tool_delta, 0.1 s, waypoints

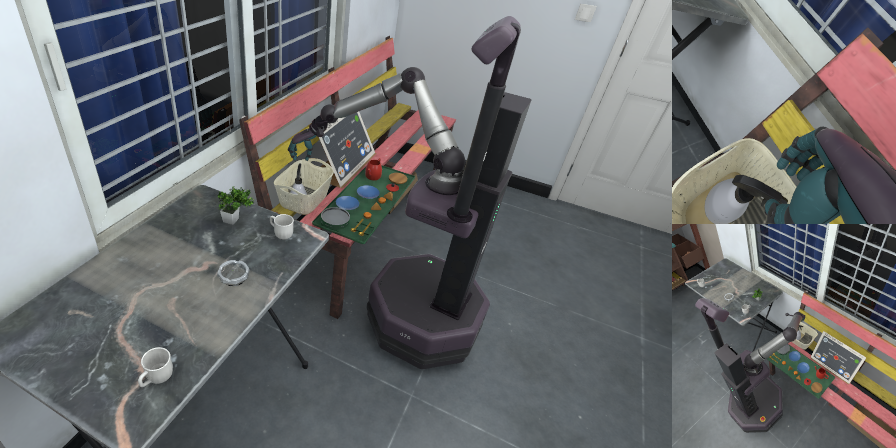R -86 1016 1747, 0 100 0, -100 0 7, 36, tips 15 21 124, 21 72 125, 4 73 125, -12 73 122, -27 75 109. Base. Camera 1771, 4 62 79, 100 -7 0

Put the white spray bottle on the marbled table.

R504508501499500499501t500500500i500500500m500500500r500500500l500500500
